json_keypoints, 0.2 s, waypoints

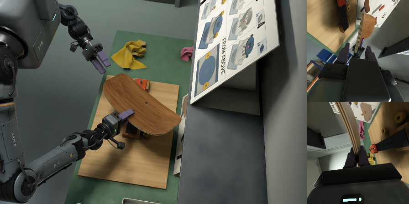R 362 -29 190, 56 80 -21, -12 -18 -98, 13. L 212 166 231, 70 -61 -37, 45 -3 89, 50. Base. Camera 516 -752 1349, -5 57 -82, 99 15 5
{"right": {"points": [295.2, -125.7, 215.9, 364.0, -26.4, 206.5, 360.0, -32.4, 173.8]}, "left": {"points": [127.4, 239.0, 276.2, 227.4, 165.2, 262.6, 195.8, 167.3, 200.0]}, "base": [0.0, 0.0, 0.000]}

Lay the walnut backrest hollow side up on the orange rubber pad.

{"right": {"points": [295.6, -126.4, 214.9, 363.6, -28.0, 200.9, 361.4, -31.2, 181.3]}, "left": {"points": [140.1, 227.7, 269.1, 240.1, 153.9, 255.6, 208.6, 156.0, 193.0]}, "base": [-0.1, 0.0, 0.000]}
